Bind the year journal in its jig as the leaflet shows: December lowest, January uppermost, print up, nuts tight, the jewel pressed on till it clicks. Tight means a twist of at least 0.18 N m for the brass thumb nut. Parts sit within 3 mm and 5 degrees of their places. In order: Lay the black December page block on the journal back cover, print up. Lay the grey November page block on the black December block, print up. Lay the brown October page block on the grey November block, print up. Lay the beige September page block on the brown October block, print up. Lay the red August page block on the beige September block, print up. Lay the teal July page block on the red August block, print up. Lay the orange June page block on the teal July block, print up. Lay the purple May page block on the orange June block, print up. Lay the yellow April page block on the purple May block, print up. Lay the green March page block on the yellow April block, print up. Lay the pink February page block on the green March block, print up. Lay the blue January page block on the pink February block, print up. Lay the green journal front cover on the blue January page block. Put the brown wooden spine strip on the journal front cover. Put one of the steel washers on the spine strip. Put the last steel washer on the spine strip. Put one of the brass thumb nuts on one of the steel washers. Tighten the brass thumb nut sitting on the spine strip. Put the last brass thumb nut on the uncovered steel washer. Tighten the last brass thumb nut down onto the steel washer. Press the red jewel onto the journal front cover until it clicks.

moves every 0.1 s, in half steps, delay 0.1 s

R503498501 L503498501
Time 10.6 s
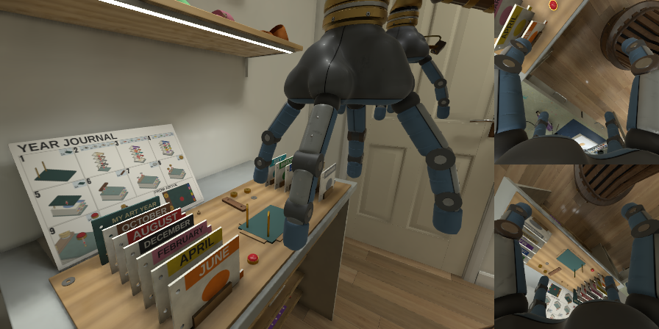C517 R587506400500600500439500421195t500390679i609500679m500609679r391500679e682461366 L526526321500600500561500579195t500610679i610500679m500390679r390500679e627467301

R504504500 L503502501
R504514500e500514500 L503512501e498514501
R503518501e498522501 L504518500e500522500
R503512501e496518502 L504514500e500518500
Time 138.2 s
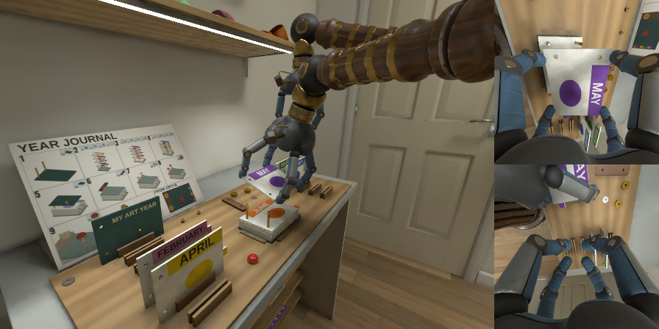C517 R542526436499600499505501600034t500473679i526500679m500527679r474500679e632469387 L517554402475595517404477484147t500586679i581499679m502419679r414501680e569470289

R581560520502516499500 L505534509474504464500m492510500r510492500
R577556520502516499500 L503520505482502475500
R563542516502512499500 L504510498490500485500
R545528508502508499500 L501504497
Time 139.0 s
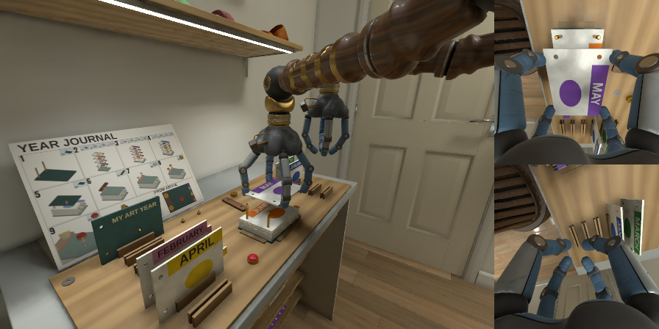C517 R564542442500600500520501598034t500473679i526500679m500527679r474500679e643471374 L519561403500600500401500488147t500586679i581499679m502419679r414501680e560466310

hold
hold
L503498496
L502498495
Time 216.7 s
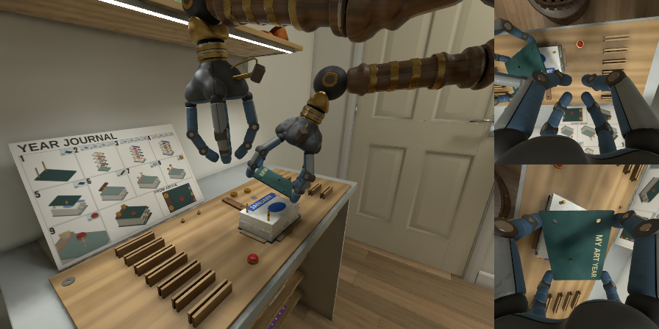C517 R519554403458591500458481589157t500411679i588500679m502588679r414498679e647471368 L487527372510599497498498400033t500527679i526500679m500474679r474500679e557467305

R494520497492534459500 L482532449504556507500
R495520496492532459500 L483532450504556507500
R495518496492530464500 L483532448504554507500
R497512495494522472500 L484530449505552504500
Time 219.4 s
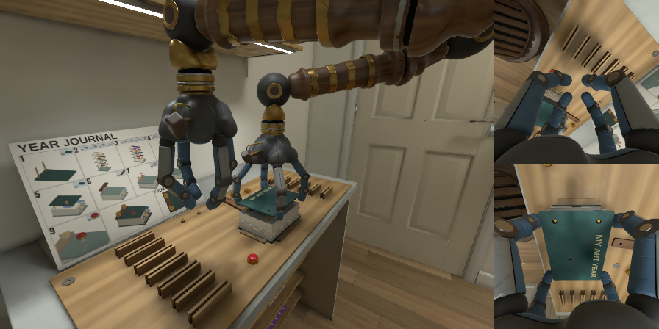C517 R515566398501600502488498599157t500412679i588500679m501588679r414498679e615465389 L478541351500600500426500432033t500527679i526500679m500474679r474500679e562470288

R503522501
R503518501
R504508500m492490501r512508500
hold
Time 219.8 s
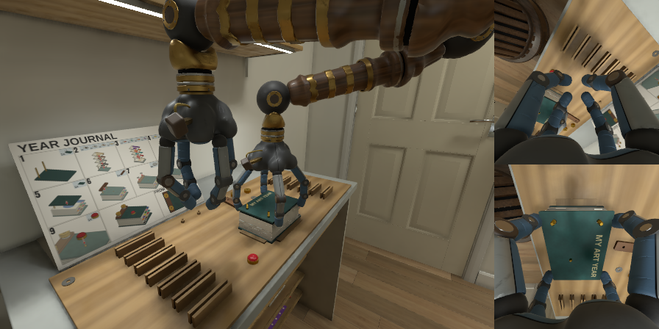C517 R515570399500600502488499599157t500412679i588500679m501588679r414498679e614465390 L478541351500600500426500432033t500527679i526500679m500474679r474500679e562470288

hold
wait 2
R502498499t500506501i491496501m496492501r509504501
R502496499t500502500i497498500m498497500r503502500
R502490499t500499500i501500500m500501500r499500500
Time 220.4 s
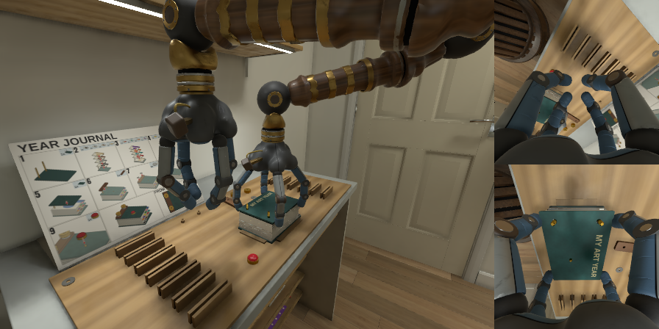C517 R515570398500600501488499599157t500411679i588501679m501589679r414498679e614465390 L478541351500600500426500432033t500527679i526500679m500474679r474500679e562470288

R503482501t500499500i501499500r499500500
R503466501t500498500i502499500m499502500r498501500
R502456499t500498500i502499500m499503500r498501500
R502468499t500495500i505499500m499506500r494501500
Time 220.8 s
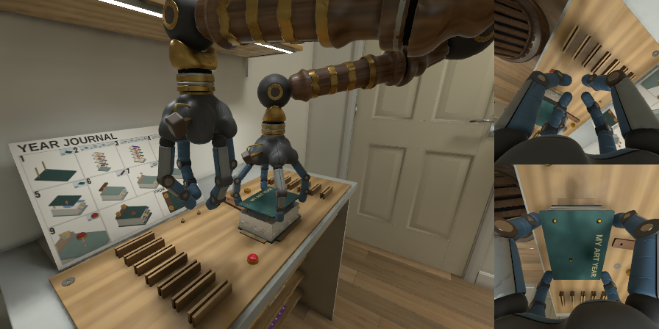C517 R516565398500600501488499599162t500409679i591501679m502591679r412498679e615465389 L478541351500600500426500432033t500527679i526500679m500474679r474500679e562470288

R503488501t500493500i508499500m499508500r491502500
Rt500495500i505499500m499504500
Rt500498500
Rm499500500
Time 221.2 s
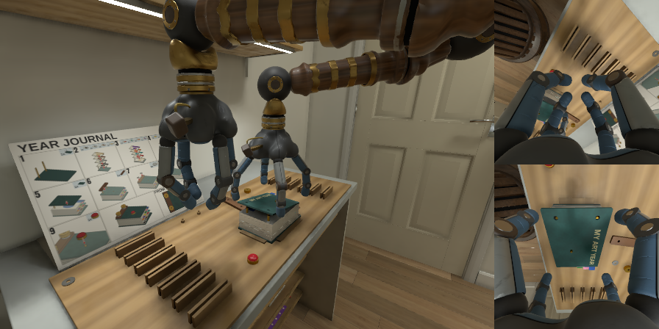C517 R516562399500600501488499599175t500403679i597500679m501597679r403500679e616466389 L478541351500600500426500432033t500527679i526500679m500474679r474500679e562470288

Rt500496500i504500500m500505500r495500500
hold
hold
Ri501500500
hold
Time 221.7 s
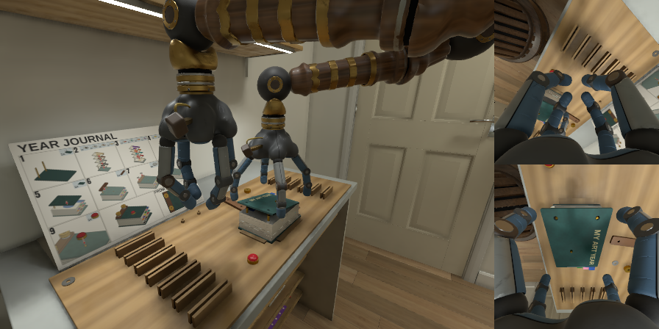C517 R516562399500600502488499599184t500398679i601500679m500602679r398500679e616466389 L478541351500600500426500432033t500527679i526500679m500474679r474500679e562470288

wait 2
R502506499493500504500
R502512499487500509500
R502514499484500513500
R501514502484500513500
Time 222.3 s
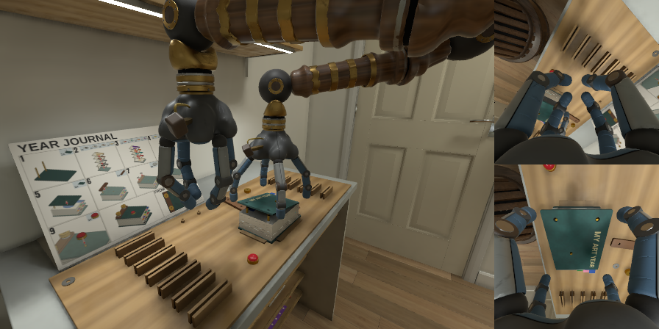C517 R515564398497600497488503599184t500398679i602500679m500602679r398500679e618466389 L478541351500600500426500432033t500527679i526500679m500474679r474500679e562470288

R501514502485500510500
R502512499487500509500
R502508499492500506500
hold
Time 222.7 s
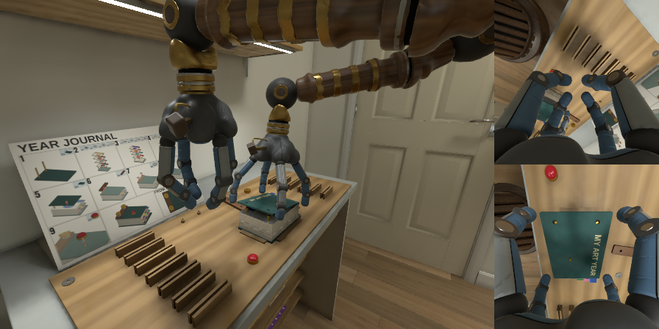C517 R515567398489598486487513598184t500398679i602500679m500602679r398500679e620467389 L478541351500600500426500432033t500527679i526500679m500474679r474500679e562470288

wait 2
Rt500505500i495500500m500496500r504500500
hold
Rt500504500i495500500m500496500r504500500
Rt500502500i496500500m500497500r504500500
Ri496500500m500497500
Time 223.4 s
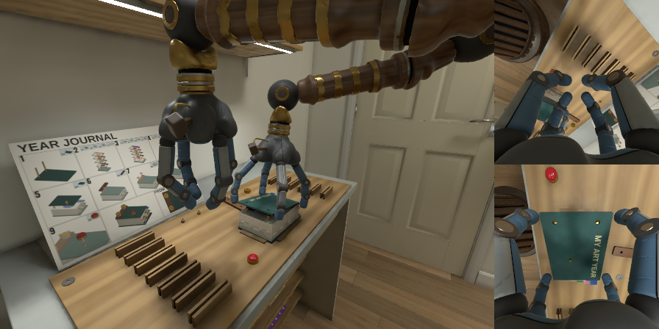C517 R515567398488598484487514598173t500404679i595500679m500597679r403500679e621467389 L478541351500600500426500432033t500527679i526500679m500474679r474500679e562470288

Rt500502500i496500500m500497500r504500500
Rt500503500i495500500m500497500r504500500
Rt500503500i495500500m500497500
Rt500503500i495500500m500497500r504500500
Rt500503500i500501500m500496500r504500500
Rt500498500i501500500r504500500
Rm500496500r499500500
Rt500502500i495499500m499497500r503500500
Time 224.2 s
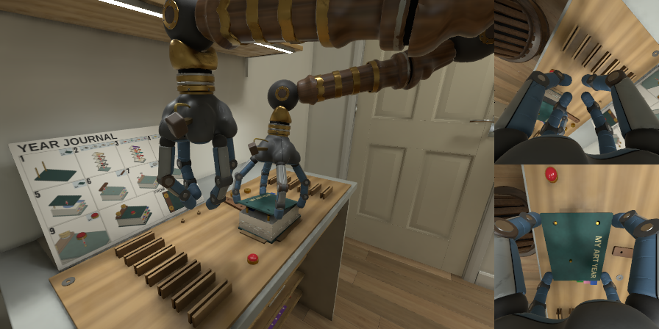C517 R515567398488598484487514598164t500407679i590501679m501591679r410499679e621467389 L478541351500600500426500432033t500527679i526500679m500474679r474500679e562470288

Rt500507501i489499501m499492501r509501501
Rt500510501i485500501m499488501r514501501
Rm499487501
Ri489498501
Ri490496501m498489501r511503501
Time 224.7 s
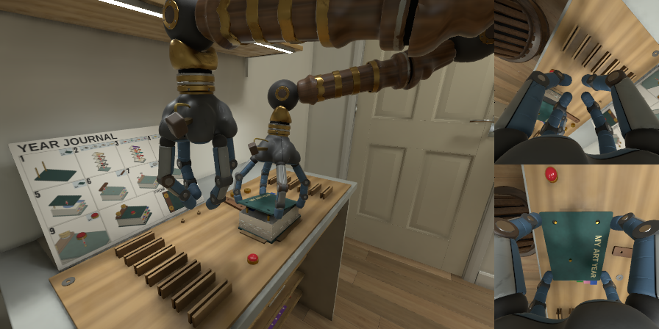C517 R515567398488598484487514598157t500410679i586503679m502587679r413498679e621467389 L478541351500600500426500432033t500527679i526500679m500474679r474500679e562470288

Ri490495501
Rm497490501r511504501
hold
R502494499504500498500
R502488499510500493500i489495501r510505501
R502484499515500490500
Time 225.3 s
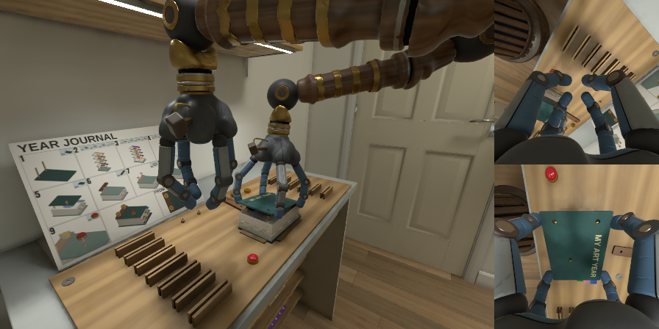C517 R515567398490599486488512598157t500410679i586502679m502587679r413498679e621467389 L478541351500600500426500432033t500527679i526500679m500474679r474500679e562470288

R502482499518500486500
R502486499516500487500
R500492500511500492500i489494501m495490501r510506501
R502500499
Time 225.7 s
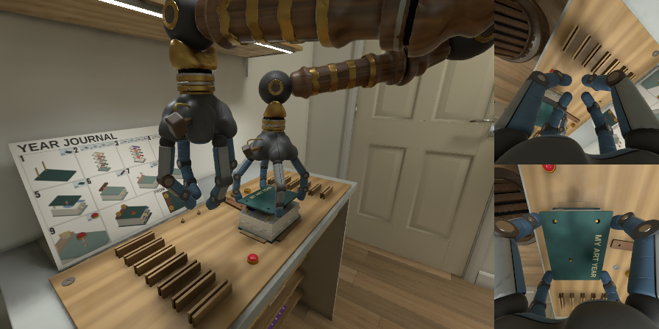C517 R515564398499600498488502599157t500410679i586502679m502587679r413498679e617466389 L478541351500600500426500432033t500527679i526500679m500474679r474500679e562470288

R503504501502500499500
R503508501
R503514501
R503518501
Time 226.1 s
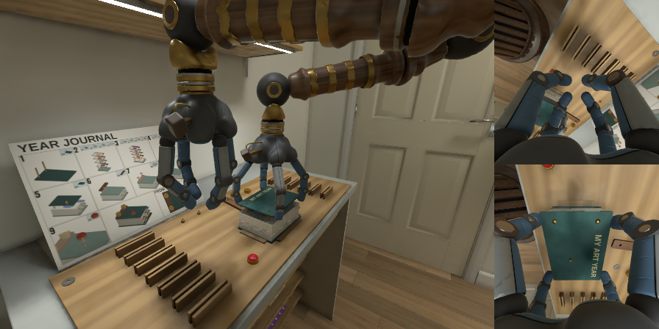C517 R515566398500600499488501599158t500410679i586502679m502588679r413499680e615465389 L478541351500600500426500432033t500527679i526500679m500474679r474500679e562470288

R502522499i489493500m494490501
R502518499
R504508500
Rr511507501
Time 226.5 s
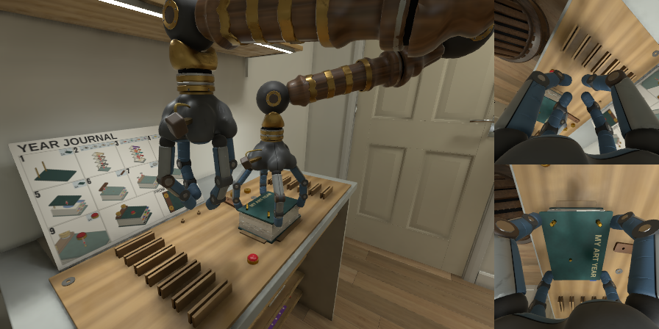C517 R515570398500600499488501599158t500410679i586501679m502588680r413499680e613464390 L478541351500600500426500432033t500527679i526500679m500474679r474500679e562470288

hold
R502498499
R502500499t500504500i494496500m497495500r505503500
Rt500499500i499500500m500499500r500499500
R502500499i501500500m500501500r499500500
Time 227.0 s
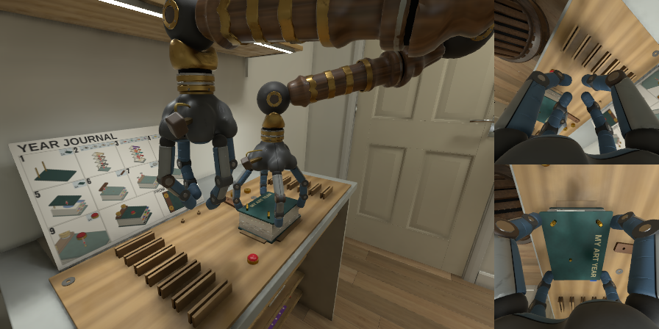C517 R515570398500600499488501599158t500410679i586501679m502588679r413499680e613465390 L478541351500600500426500432033t500527679i526500679m500474679r474500679e562470288

Rt500499500i501500500m500502500r498501500
Rt500498500i502499500m499502500r498501500
Rt500497500i503499500m499503500r497501500
Rt500491500i511498500m499509500r490501500
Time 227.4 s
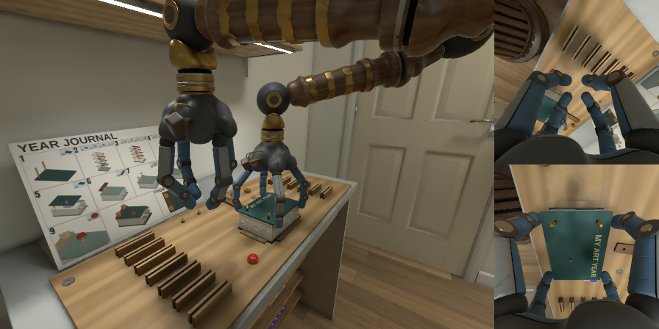C517 R515570398500600499488501599162t500408679i588502679m502590679r410498680e613465390 L478541351500600500426500432033t500527679i526500679m500474679r474500679e562470288

Ri511499500m499510500r490501500
Rt500496499m499506499r494501499
Rr498501499
Rt500501500i500499500
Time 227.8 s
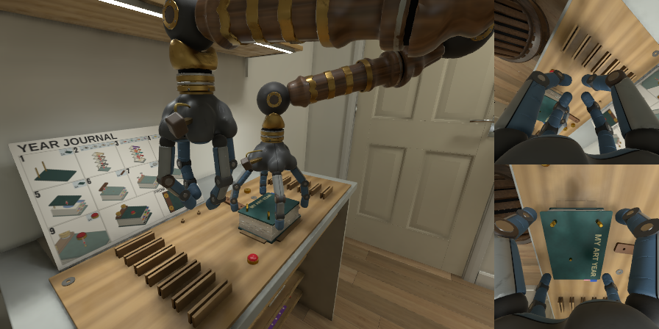C517 R515570398500600499488501599180t500400679i600501679m501599679r401500679e613465390 L478541351500600500426500432033t500527679i526500679m500474679r474500679e562470288

hold
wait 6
R503492501
R503484501
R503472501
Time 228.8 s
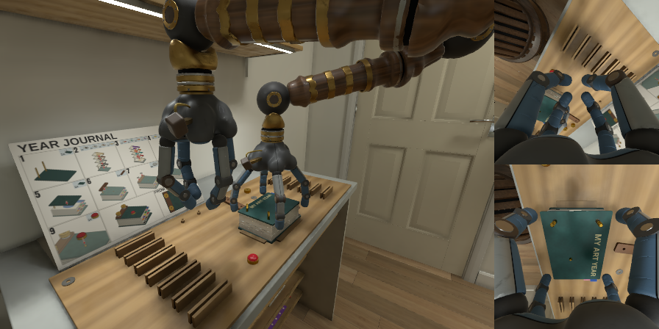C517 R515570398500600499488501599179t500400679i599500679m501599679r400500679e614465390 L478541351500600500426500432033t500527679i526500679m500474679r474500679e562470288

R502464499
R502466499
R503476501
R503488501
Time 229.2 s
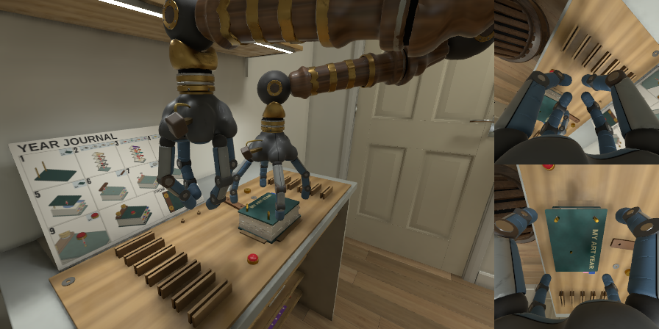C517 R515563398499600499488501599179t500400679i599500679m501599679r400500679e616465389 L478541351500600500426500432033t500527679i526500679m500474679r474500679e562470288

hold
R502498499
hold
R502496499 L504498498500498500500
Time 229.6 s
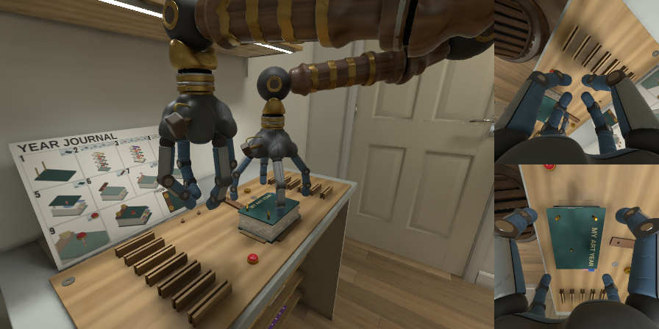C517 R515562398500600499488501599179t500400679i599500679m501599679r400500679e616466389 L478541351500600500426500432033t500527679i526500679m500474679r474500679e562470288

R502486499 L501502488500486500500
R502474499 L497506477500472500500
R504470500 L494510463500456500500
R504476498 L493512454500444500500
